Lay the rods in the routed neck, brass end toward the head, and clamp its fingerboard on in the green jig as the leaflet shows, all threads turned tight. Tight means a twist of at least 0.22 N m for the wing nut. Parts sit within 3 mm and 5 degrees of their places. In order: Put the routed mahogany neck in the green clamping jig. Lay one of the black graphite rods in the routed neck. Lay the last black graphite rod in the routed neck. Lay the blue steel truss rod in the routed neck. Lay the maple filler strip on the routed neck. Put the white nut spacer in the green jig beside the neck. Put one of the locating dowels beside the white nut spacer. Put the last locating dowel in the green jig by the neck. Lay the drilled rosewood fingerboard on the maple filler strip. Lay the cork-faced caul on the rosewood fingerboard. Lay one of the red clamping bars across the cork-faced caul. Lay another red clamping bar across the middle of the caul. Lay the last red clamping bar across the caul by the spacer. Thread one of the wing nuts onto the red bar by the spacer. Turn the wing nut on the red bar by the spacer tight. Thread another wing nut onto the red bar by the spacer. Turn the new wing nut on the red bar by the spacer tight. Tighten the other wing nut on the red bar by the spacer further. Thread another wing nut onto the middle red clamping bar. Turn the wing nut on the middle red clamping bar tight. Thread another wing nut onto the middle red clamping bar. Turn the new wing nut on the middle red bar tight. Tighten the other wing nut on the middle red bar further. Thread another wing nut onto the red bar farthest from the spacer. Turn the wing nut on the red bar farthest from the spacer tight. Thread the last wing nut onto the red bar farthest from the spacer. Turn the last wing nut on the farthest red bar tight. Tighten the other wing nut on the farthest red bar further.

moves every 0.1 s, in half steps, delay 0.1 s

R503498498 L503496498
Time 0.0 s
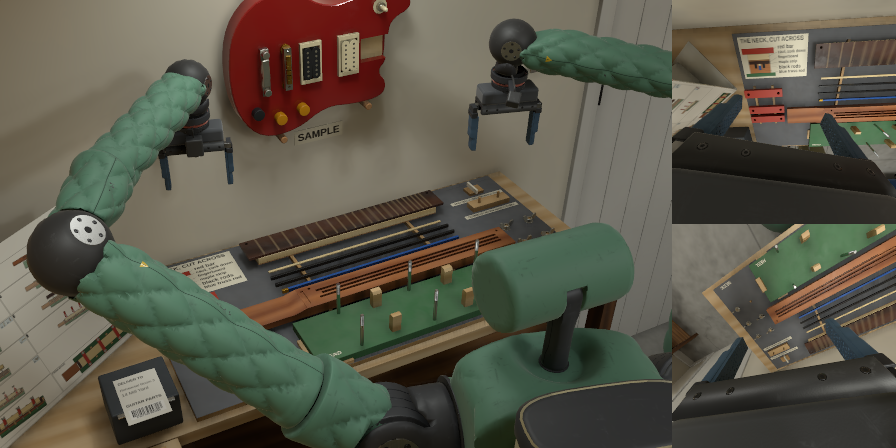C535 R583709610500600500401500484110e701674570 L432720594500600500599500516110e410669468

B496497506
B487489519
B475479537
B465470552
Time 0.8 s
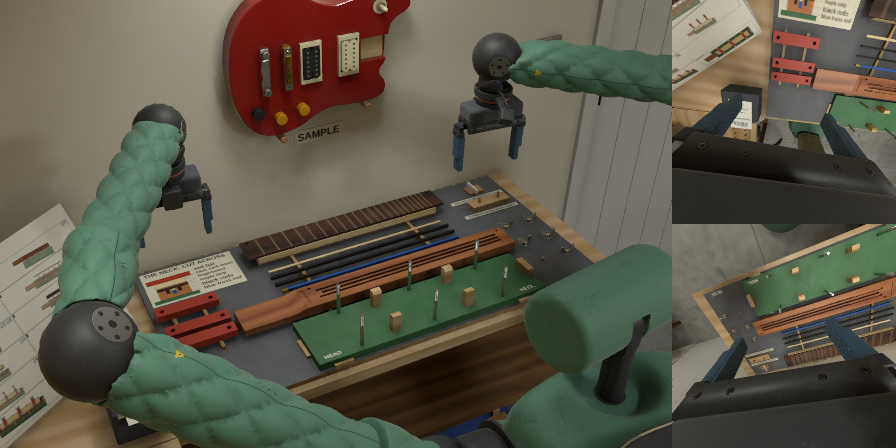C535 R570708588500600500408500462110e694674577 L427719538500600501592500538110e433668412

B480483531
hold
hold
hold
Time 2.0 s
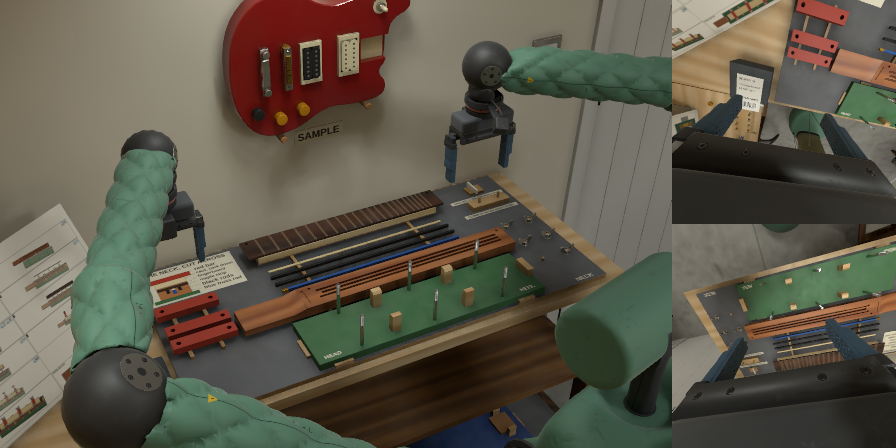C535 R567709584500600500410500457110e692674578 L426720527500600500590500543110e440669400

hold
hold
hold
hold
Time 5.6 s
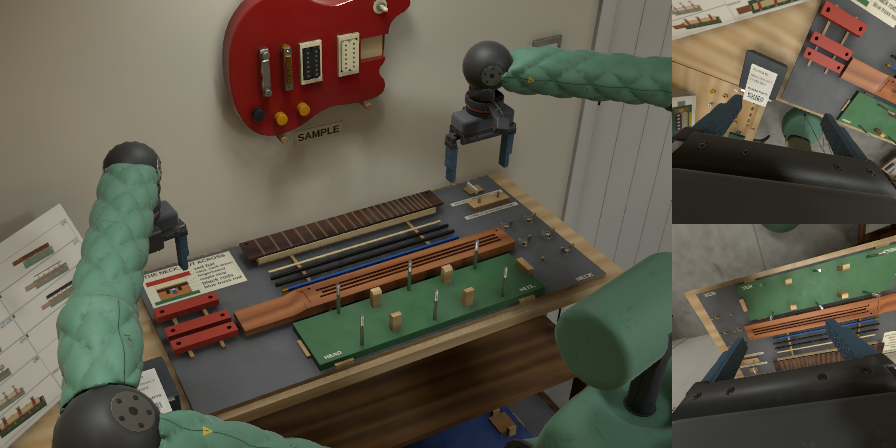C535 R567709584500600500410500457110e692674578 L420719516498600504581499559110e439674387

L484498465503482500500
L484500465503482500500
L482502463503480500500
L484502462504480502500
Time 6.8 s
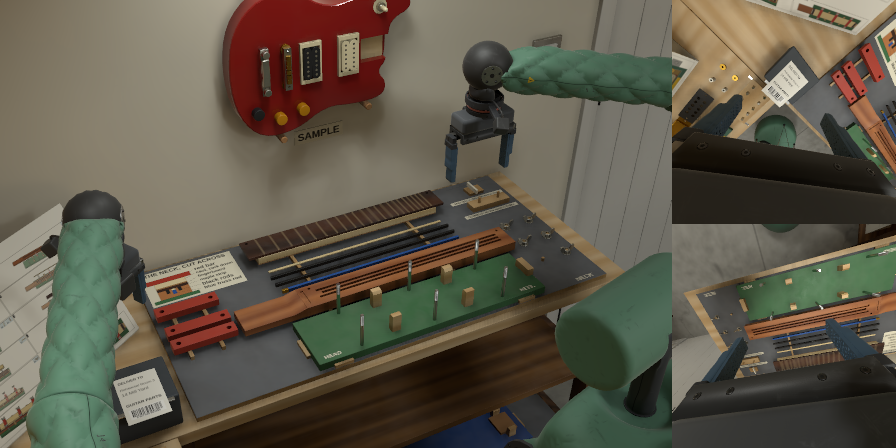C535 R567709584500600500410500457110e692674579 L409725494496599512547491588110e437692364

L494518472505476496500e490540480
L495520474505476496500e487546482
L498522477505476496500e488546484
L498524481508476497500e488548484
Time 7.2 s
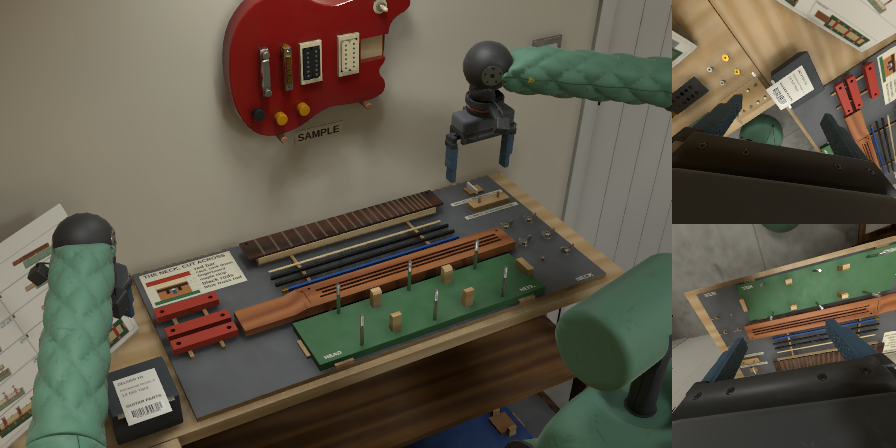C535 R567709584500600500410500457110e692674579 L407729489496599515531487594110e436701358

L501524484508476497500e486552488
L503524488506476495500e485550494
L507524492506476495500e483554498
L509524498506478495500e483552500
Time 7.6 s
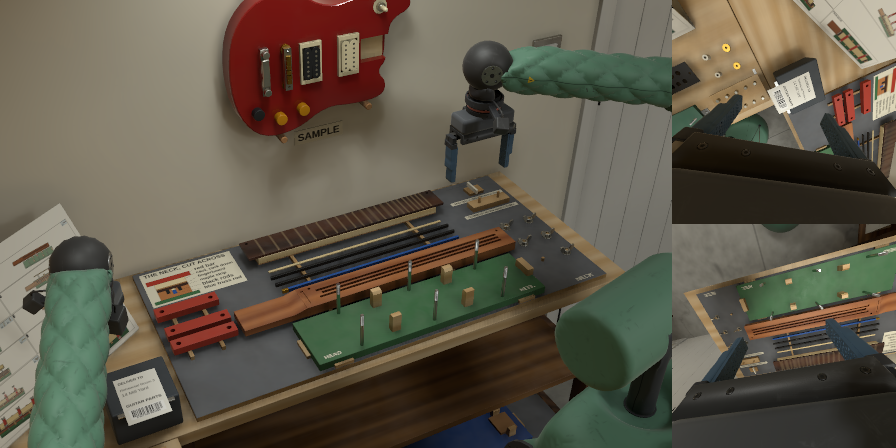C535 R567709584500600500410500457110e692674579 L407735486496598519513481597110e434712355

L511524502506478495500e481556504
L514526505505478494500e479560508
L514524509507480492500e478560514
L516522515508482491500e476564518
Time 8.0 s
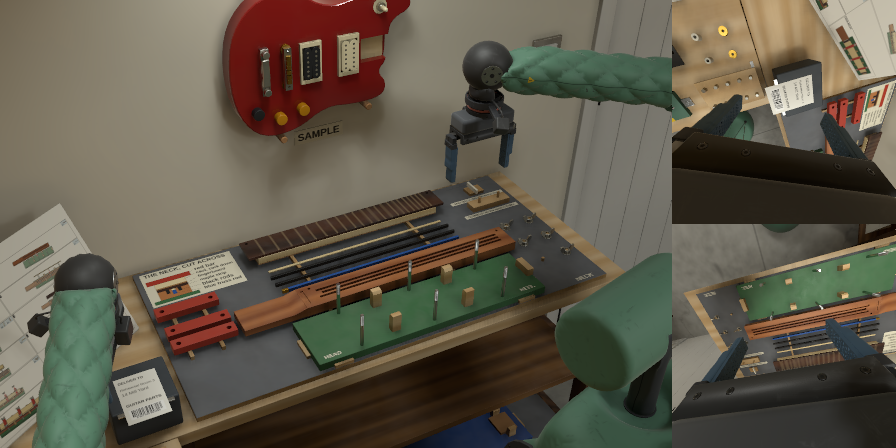C535 R567709584500600500410500457110e692674579 L408741487497597523497477597110e431722354

L520522520507482490500e474566525
L524520525506484488500e471570532
L524520529506486485500e472568533
L528518534508486484500e472568539
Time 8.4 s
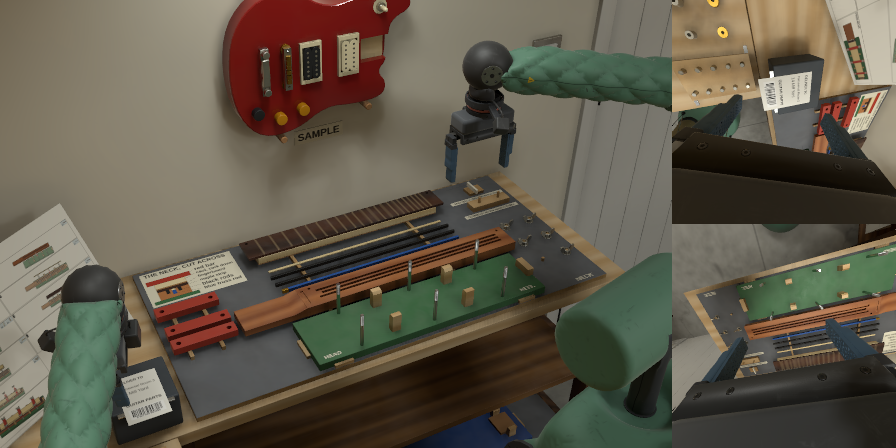C535 R567709584500600500410500457110e692675579 L412746492501596528483472595110e427733358

L530516537507488482500e472562543
L533512540504490482500
L534512542503490480500
L538510547503492480500
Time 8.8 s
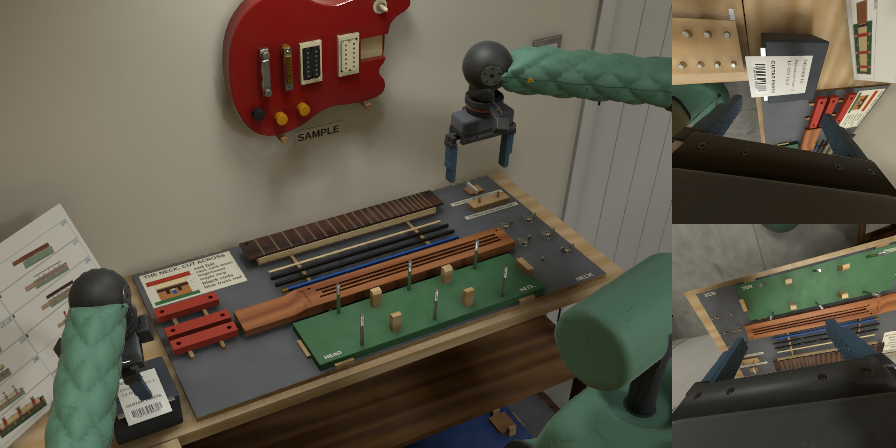C535 R567709584500600500410500457110e692674579 L418749500511594532472472592110e423743365

L542508549502494483500e475546559
Re488498504 L543508550501494484500e475538564
L545506549499496486500e477530565
L550504553498498487500e475530574
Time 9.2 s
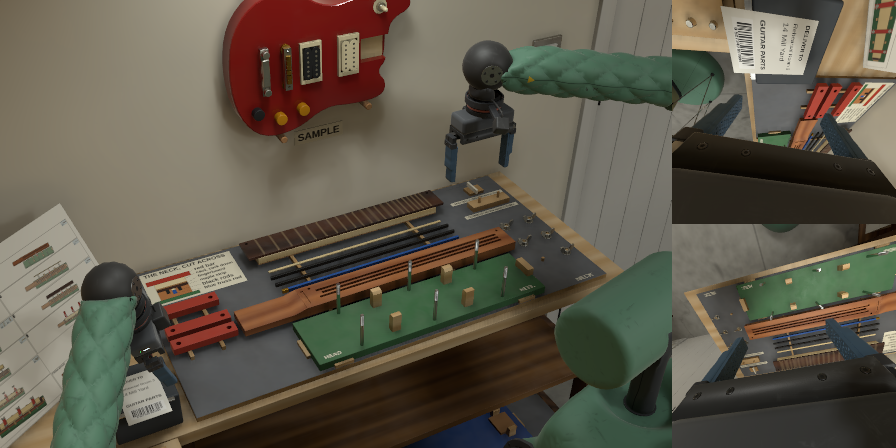C535 R567709584500600500410500457110e692674578 L425752509520592534464475590110e419749376

L552506556496498488500e477522575
L553506553494498492500e480514573
L553504550492500493500e482512576
L553502547494502495500e485508579
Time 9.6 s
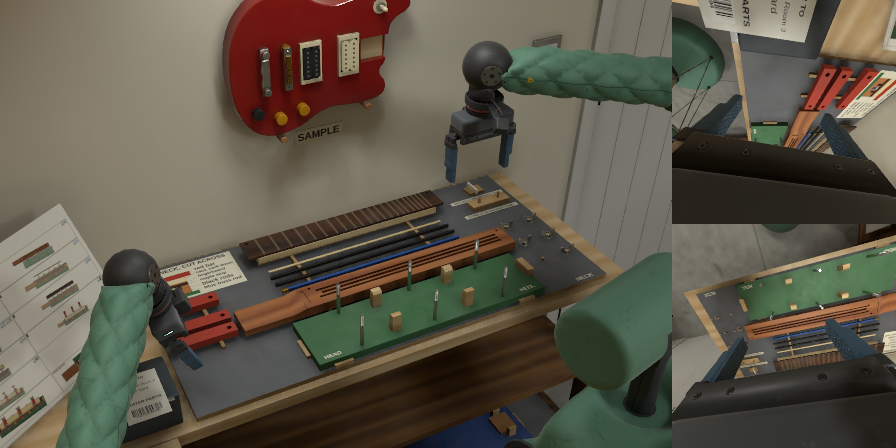C535 R567709584500600500410500457110e692674578 L435754521527591531461481590110e415752390

L553502547492502496500e486502578
L554500545492502499500e488494574
L556498545493502500500e489490576
L554496542493500500500e492490569
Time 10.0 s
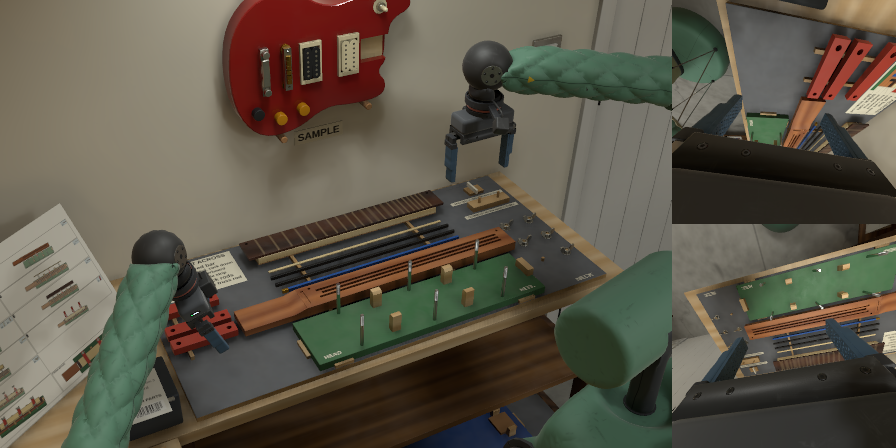C535 R567709584500600500410500457110e692674578 L446755531529592525462487592110e413751403

L553494537491500502500e493486570
Re489498506 L552492536491500504500e496478571
L551492534492502506500e499476568
L550492533492500506500e501474567
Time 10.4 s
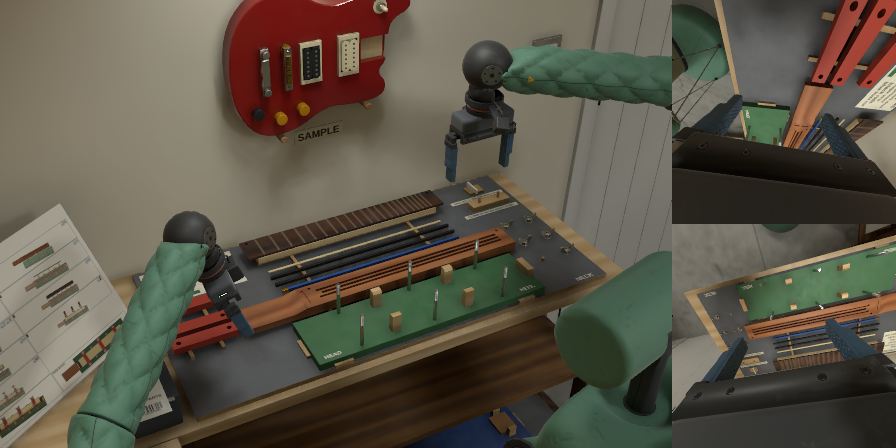C535 R567709584500600500410500457110e692674578 L456754539527594519463492592110e412746416

L547490529492500506500e501474562
L546490525492500506500e504468562
L544490522493500508500e505468556
L541490522493498508500e507468555
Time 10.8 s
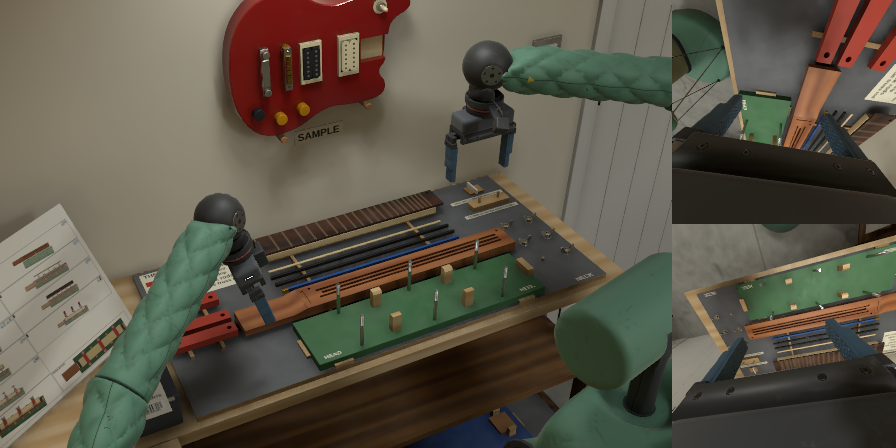C535 R567709584500600500410500457110e692674578 L465753545523596513463496593110e412740427

L538488521493498508500e507470552
L536488518493498508500e509470551
L534488515494500509500e509466546
L532490513494498509500e511464544
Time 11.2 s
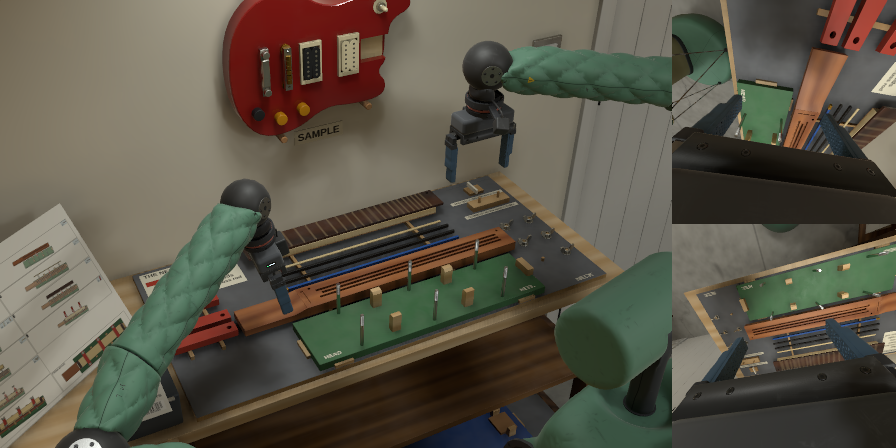C535 R567709584500600500410500457110e692674578 L472752550518598508462499593110e414733435

L530490513494498509500e511466542
L526490511496498508500e512470539
L524490509496498508500e511470534
L523490508496498508500e512472536
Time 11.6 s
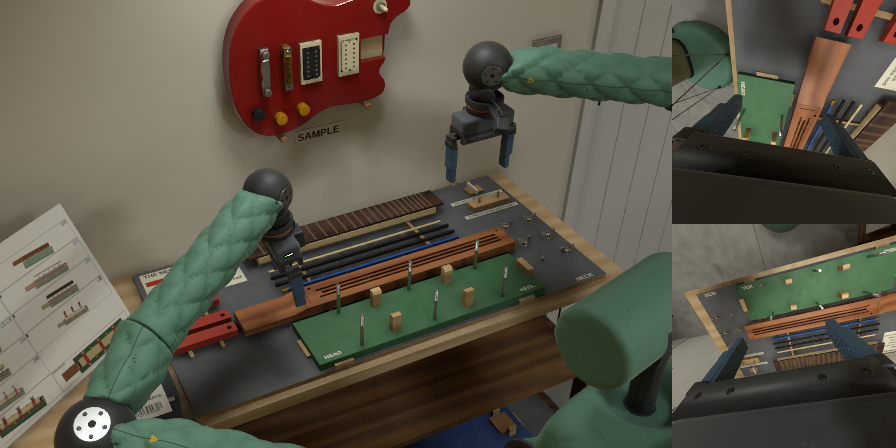C535 R567709584500600500410500457110e692673578 L477750552512599505461500592110e416725441

L520490507496498508500e511474532
L518490507496498508500e512472529
L516492505498498507500e512478529
L515492504498498507500e510482527
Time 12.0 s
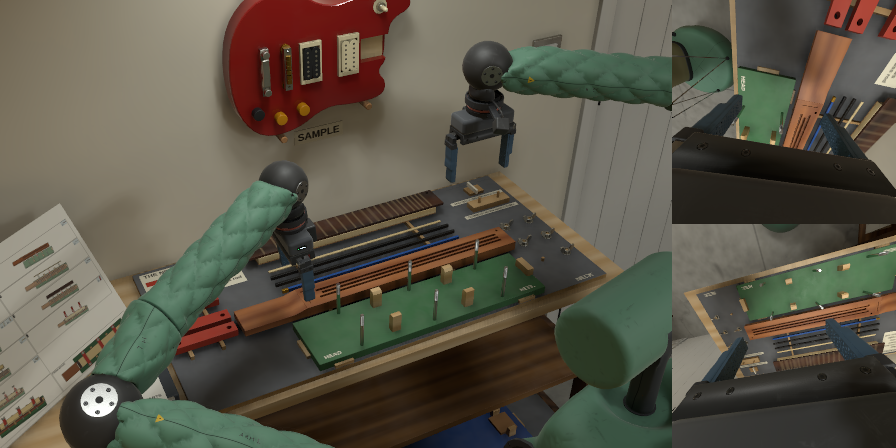C535 R567709584500600500410500457110e692674578 L481749554506600502460501592110e418719446

L514492502498496507500e510482523
L512492503499498506500e510484523
L511494502499498506500e508488521
L508494501e507492520
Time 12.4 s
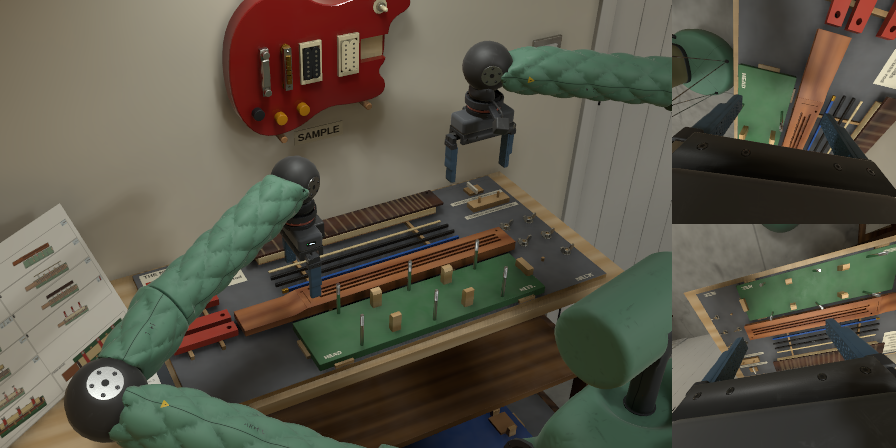C535 R567709584500600500410500457110e692674578 L483748555502600501458500591110e419716448

L507494500e505494514
L506494501500500503500e505494514
Le505494514
hold
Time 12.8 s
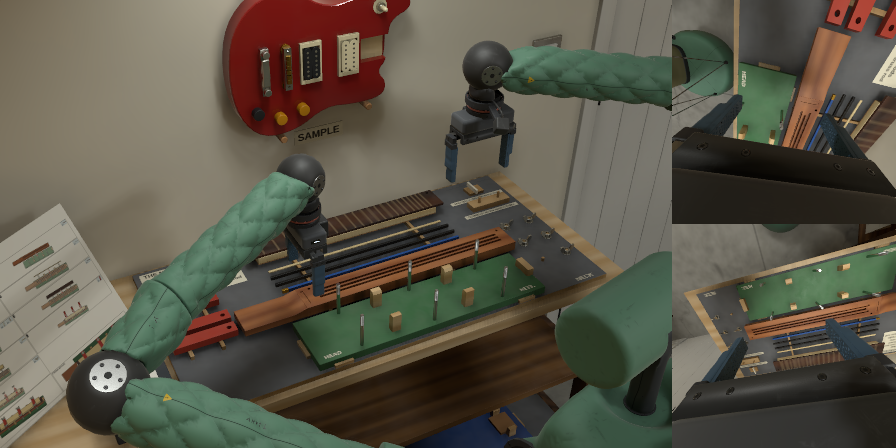C535 R567709584500600500410500457110e692674578 L484748555500600500458500591110e420714449

hold
hold
R502494499 L503494498
R502490499 L504488499
R504488499 L503486500
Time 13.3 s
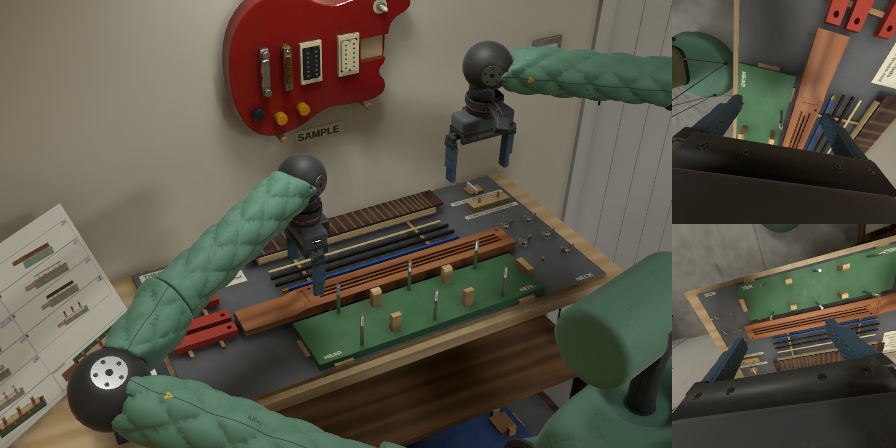C535 R567708584500600500410500457110e691673578 L484747555500600500458500591110e420713449

R506488501500502500500 L504488502
R506492505500508500500 L502492509
R510494513500516500500 L502494519500500500476
R515498524500528500500 L502496533
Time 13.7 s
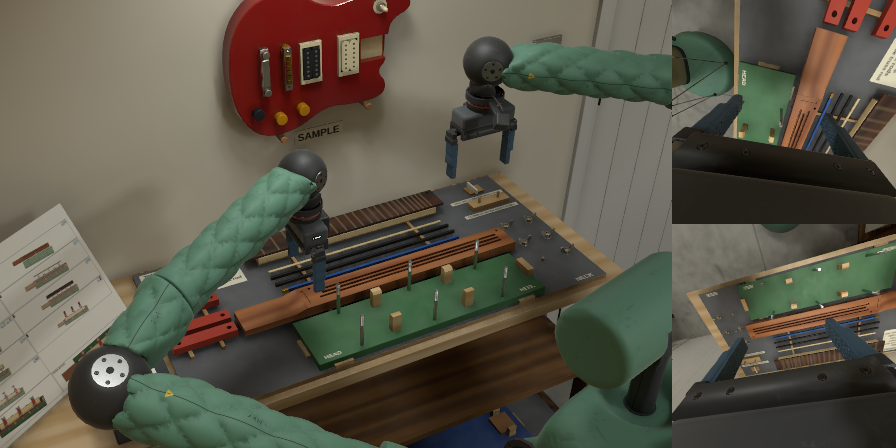C535 R567707585501600500408500460110e692673578 L484746557500600500458500591110e421713451

R521500534500538500476 L504500545
R526506545501552502500e512500496 L501510554
R531518552501562502500e515502496 L502524556
R533542558500570500500e518510501 L500548550
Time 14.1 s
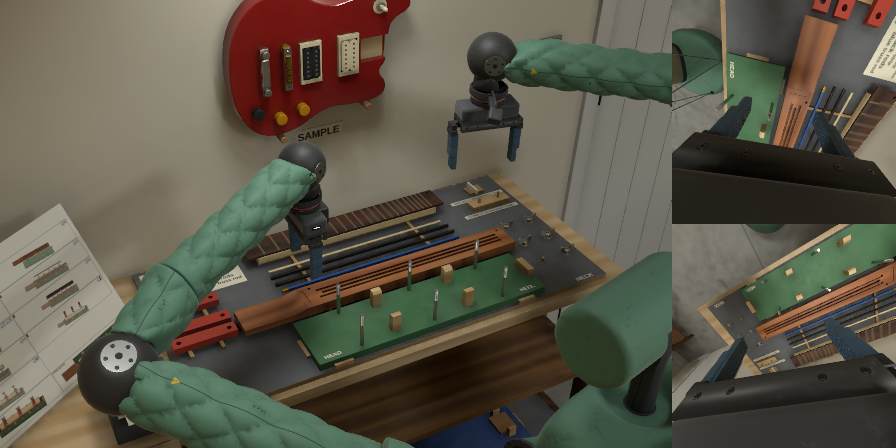C535 R571708593500600500400500490093e696673576 L484747567500600500458500591086e423713459

R536566561500574500500e518520507 L502572539
R534584562500574500500e518526511 L499592526
R534594562501574502500e515530514 L501592514
R534600562501574502500e512532516 L501574504
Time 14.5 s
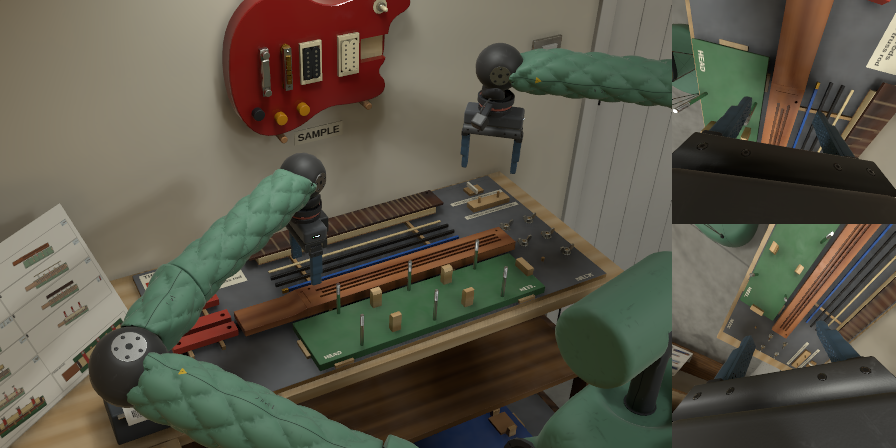C535 R578723606500600499409501541086e702677577 L484763574500600500458500591086e423719464

R532598559502570499500e506532518 L502548499
R530600553502566499500e501532522 L502522496
R528600547500558500500e498532521
R522598536501544502500e497534522
